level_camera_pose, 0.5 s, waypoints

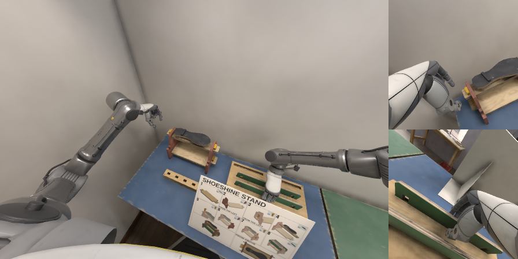R 398 748 247, 0 100 0, -40 0 -91, 33, tips 14 26 134, 25 75 136, 7 75 136, -11 76 132. L -208 490 546, 22 98 0, -40 9 -91, 25, tips 14 -22 134, 16 -80 136, 7 -47 80, -11 -43 71. Base. Camera 802, 0 71 70, 100 0 0
R599687312500600500460500409033t500500500i500500500m500500500r500500500 L448622386522598500460509409025t500500500i500500500m500500500r500500500 B500500500

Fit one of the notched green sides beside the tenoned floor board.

R599691312500600500460500409033 L448622386522597500460509409025m500500499
